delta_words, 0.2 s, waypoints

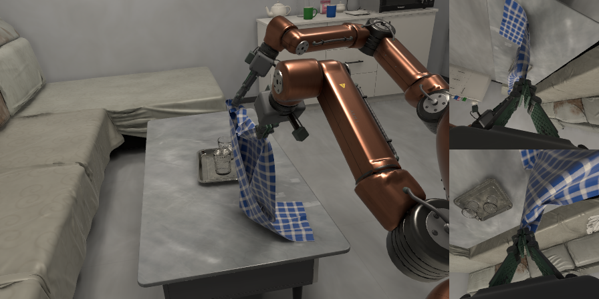R 15 405 1219, -56 82 6, -10 0 -99, 2. L 72 386 890, -19 69 69, -96 0 -27, 2. Camera 786, -3 43 90, 100 7 0

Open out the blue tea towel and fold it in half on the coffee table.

R left 90 up 80 near 10 tipaway 1 cw 4 tipleft 11 close 2 L left 90 up 90 near 30 tipaway 12 ccw 16 tipleft 5 close 2
